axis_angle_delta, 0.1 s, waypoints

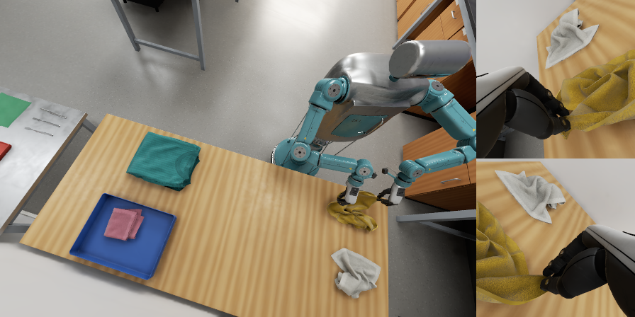R 497 -94 937, 1 0 -100, 97 -24 1, 2, tips 15 34 125, 21 50 125, 3 52 126. L 500 123 937, 1 0 -100, -100 8 -1, 0, tips 15 -35 125, 22 -50 125, 4 -49 125. Base. Camera 640 -711 1887, -36 8 -93, 2 100 7

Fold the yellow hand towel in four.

right position: -0.2 -0.1 1.8; rotation: -0.07 -0.12 -0.99 3.4; gripper: 0.0; thumb: 0.2 1.7 -0.5; index: -0.1 -1.2 -0.5; middle: 0.1 -0.6 -0.3
left position: -0.4 -0.2 1.7; rotation: -0.20 0.11 -0.97 0.9; thumb: 0.1 -1.8 -0.6; index: -0.3 0.9 -0.4; middle: 0.0 0.5 -0.2
base: 0.0 0.0 0.0
